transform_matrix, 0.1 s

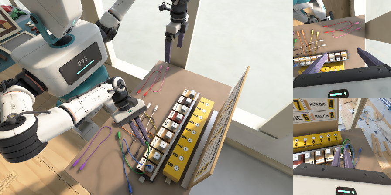R 502 -93 174, 61 -23 -76, -36 -93 0, 12. L 406 345 293, 0 0 -100, 0 100 0, 128. Base. Camera 655 -271 788, -35 49 -80, 84 53 -4
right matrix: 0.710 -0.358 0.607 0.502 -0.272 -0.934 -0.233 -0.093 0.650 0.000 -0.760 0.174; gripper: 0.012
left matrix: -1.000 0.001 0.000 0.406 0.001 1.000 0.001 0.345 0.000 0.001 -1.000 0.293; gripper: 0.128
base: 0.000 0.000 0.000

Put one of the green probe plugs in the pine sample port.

right matrix: 0.603 -0.198 0.773 0.527 -0.123 -0.980 -0.155 -0.089 0.788 -0.002 -0.616 0.168; gripper: 0.000
left matrix: -1.000 0.001 0.000 0.406 0.001 1.000 0.000 0.345 0.000 0.000 -1.000 0.293
